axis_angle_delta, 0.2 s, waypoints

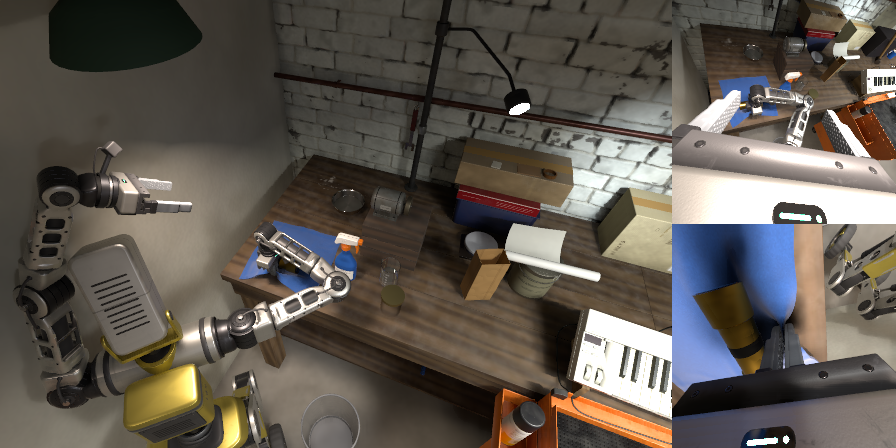R 308 -356 48, 0 0 -100, -74 67 0, 5. L 190 -170 575, 23 -81 -54, -93 -35 13, 110. Base. Camera -493 -307 1100, 65 -24 -72, -35 -94 -1

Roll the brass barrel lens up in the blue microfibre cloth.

right position: 1.7 -1.6 2.7; rotation: -0.82 -0.57 0.00 1.1; gripper: 0.4
left position: 0.0 0.0 0.0
